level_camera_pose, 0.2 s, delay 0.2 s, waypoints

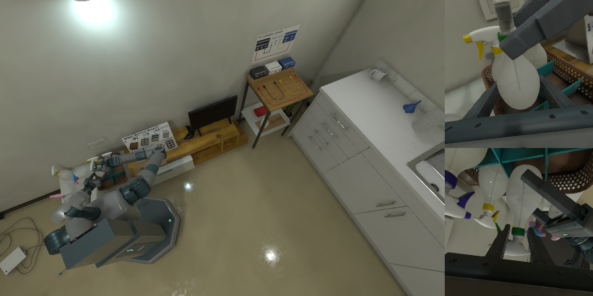R -1020 1513 518, -88 47 -7, 8 1 -100, 42. L -1024 1621 520, -1 50 87, 100 0 1, 89. Base. Camera 1708, 4 90 43, 100 -4 0
R245878380412547493508501400042 L244905380499550587600500501089 B500500500

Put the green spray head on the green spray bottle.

R251874380413549495504498400042 L244905380499550587600500501079
